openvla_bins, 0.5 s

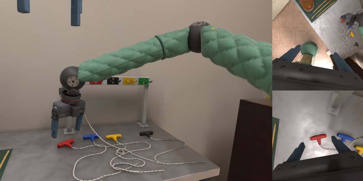R -266 154 723, -20 95 26, 58 -9 81, 91. L -164 -152 373, -7 98 16, 44 -11 89, 110. Camera 1172, 7 -98 -16

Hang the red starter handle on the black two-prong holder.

125 140 132 129 128 129 199 128 128 128 128 128 128 255
